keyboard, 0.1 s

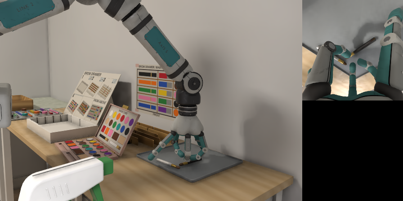R 119 322 863, 0 100 0, 54 0 -84, 24, tips 0 -20 132, 109 -35 133, 12 17 132, -11 16 132, -113 -37 129. Base. Camera 347, 0 15 99, 100 -2 0

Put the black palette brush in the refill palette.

> f3 q1
